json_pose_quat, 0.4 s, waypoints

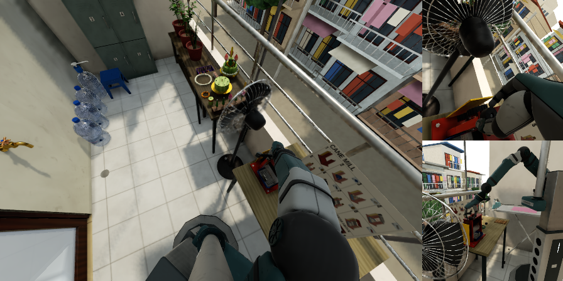R -15 649 202, 3 1 -100, -13 99 0, 17, tips 19 25 125, 15 70 126, 6 44 74. Base. Head 125 61. Camera -99 226 895, -28 40 -87, 82 57 0
{"arm": {"position": [-0.015, 0.649, 0.202], "rotation": [0.016, -0.066, 0.998, 0.002], "gripper": 0.017, "thumb": [0.019, 0.025, 0.125], "index": [0.015, 0.070, 0.126], "middle": [0.006, 0.044, 0.074]}, "base": [0.000, 0.000, 0.000], "head": [2.182, 1.064]}

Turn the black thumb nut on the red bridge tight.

{"arm": {"position": [-0.009, 0.649, 0.201], "rotation": [0.118, -0.202, 0.972, 0.028], "gripper": 0.019, "thumb": [0.015, 0.024, 0.125], "middle": [0.006, 0.043, 0.074]}, "base": [0.000, 0.000, -0.001], "head": [2.180, 1.064]}
